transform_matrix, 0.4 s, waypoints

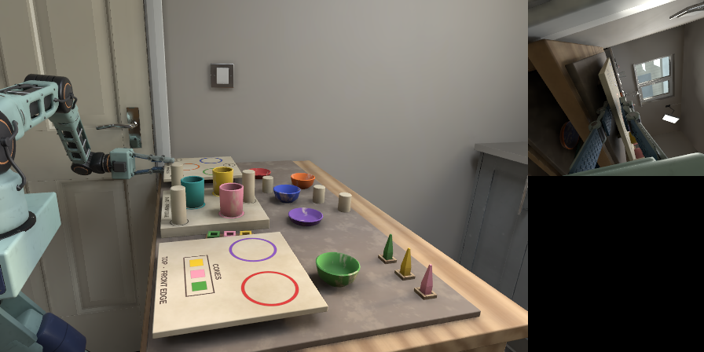R 340 544 42, 97 -24 -2, 2 -1 100, 19. Base. Camera 331 -643 366, 27 92 -30, 96 -28 2
matrix: 0.236 0.015 0.972 0.340 0.972 -0.008 -0.236 0.544 0.004 1.000 -0.017 0.042; gripper: 0.019
base: 0.000 0.000 0.000

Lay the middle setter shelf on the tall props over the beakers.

matrix: 0.235 0.016 0.972 0.356 0.972 -0.007 -0.235 0.540 0.003 1.000 -0.017 0.040
